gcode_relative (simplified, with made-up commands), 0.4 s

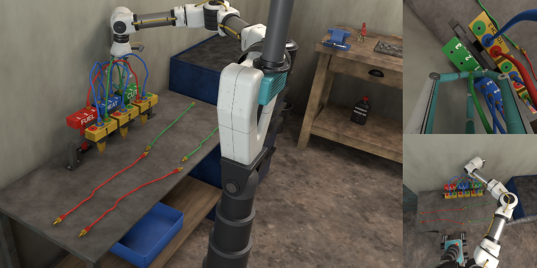R 693 -310 190, 4 1 -100, -34 94 -1, 7, tips 0 -8 197, 8 7 197, -9 6 198. Base. Camera -289 877 929, 38 -76 -53, -87 -49 8

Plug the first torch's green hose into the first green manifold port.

G91 G1 X0.0 Y2.3 Z4.3 A0.0 B0.0 C0.0 S48.5
M100 (base) 0.3 -0.1 0.0
